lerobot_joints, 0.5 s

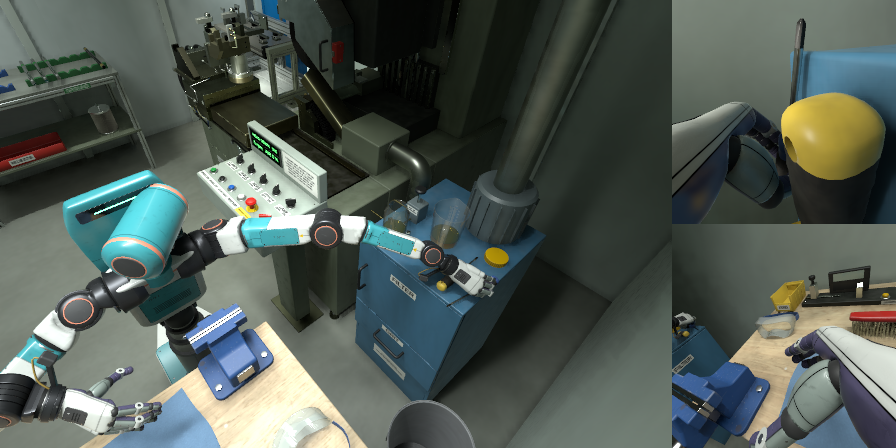R joints 57 67 -5 133 106 -73 72, 408 -147 153, -18 78 -60, 98 16 -8, 93, tips 15 -10 122, 21 103 119, 4 105 123, -13 105 119, -28 102 98. L joints -57 133 1 32 20 12 77, 688 770 -3, 22 77 -59, -97 23 -6, 26, tips 15 -29 121, 21 -69 123, 4 -71 123, -12 -65 120, -28 -67 107. Torso joints 211. Camera 910 -31 944, -54 47 -70, 65 76 0
{"right_j1.pos": 56.9, "right_j2.pos": 67.1, "right_j3.pos": -5.2, "right_j4.pos": 133.2, "right_j5.pos": 106.1, "right_j6.pos": -72.8, "right_j7.pos": 71.7, "right_grip.pos": 100, "right_thumb_x.pos": 14.8, "right_thumb_y.pos": -9.8, "right_thumb_z.pos": 122.0, "right_index_x.pos": 21.3, "right_index_y.pos": 103.4, "right_index_z.pos": 119.0, "right_middle_x.pos": 3.9, "right_middle_y.pos": 105.1, "right_middle_z.pos": 122.9, "right_ring_x.pos": -12.6, "right_ring_y.pos": 105.4, "right_ring_z.pos": 119.5, "right_little_x.pos": -28.4, "right_little_y.pos": 101.5, "right_little_z.pos": 98.4, "left_j1.pos": -56.8, "left_j2.pos": 132.7, "left_j3.pos": 1.1, "left_j4.pos": 32.3, "left_j5.pos": 19.9, "left_j6.pos": 11.7, "left_j7.pos": 76.7, "left_grip.pos": 28, "left_thumb_x.pos": 15.4, "left_thumb_y.pos": -28.9, "left_thumb_z.pos": 120.9, "left_index_x.pos": 20.6, "left_index_y.pos": -69.2, "left_index_z.pos": 122.7, "left_middle_x.pos": 3.7, "left_middle_y.pos": -70.5, "left_middle_z.pos": 122.7, "left_ring_x.pos": -12.4, "left_ring_y.pos": -65.2, "left_ring_z.pos": 119.7, "left_little_x.pos": -27.9, "left_little_y.pos": -67.0, "left_little_z.pos": 107.5, "t1.pos": 210.7}

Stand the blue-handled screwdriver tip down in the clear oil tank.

{"right_j1.pos": 56.6, "right_j2.pos": 67.2, "right_j3.pos": -5.0, "right_j4.pos": 133.2, "right_j5.pos": 106.2, "right_j6.pos": -72.8, "right_j7.pos": 71.6, "right_grip.pos": 100, "right_thumb_x.pos": 14.8, "right_thumb_y.pos": -9.7, "right_thumb_z.pos": 122.0, "right_index_x.pos": 21.3, "right_index_y.pos": 103.4, "right_index_z.pos": 119.1, "right_middle_x.pos": 3.9, "right_middle_y.pos": 105.1, "right_middle_z.pos": 122.9, "right_ring_x.pos": -12.6, "right_ring_y.pos": 105.3, "right_ring_z.pos": 119.5, "right_little_x.pos": -28.4, "right_little_y.pos": 101.5, "right_little_z.pos": 98.4, "left_j1.pos": -43.0, "left_j2.pos": 133.2, "left_j3.pos": -6.5, "left_j4.pos": 46.9, "left_j5.pos": 18.2, "left_j6.pos": 6.0, "left_j7.pos": 77.3, "left_grip.pos": 12, "left_thumb_x.pos": 17.0, "left_thumb_y.pos": -45.1, "left_thumb_z.pos": 115.3, "left_index_x.pos": 20.5, "left_index_y.pos": -58.7, "left_index_z.pos": 120.7, "left_middle_x.pos": 4.1, "left_middle_y.pos": -64.4, "left_middle_z.pos": 120.9, "left_ring_x.pos": -12.4, "left_ring_y.pos": -65.1, "left_ring_z.pos": 119.7, "left_little_x.pos": -27.9, "left_little_y.pos": -67.6, "left_little_z.pos": 107.9, "t1.pos": 210.8}
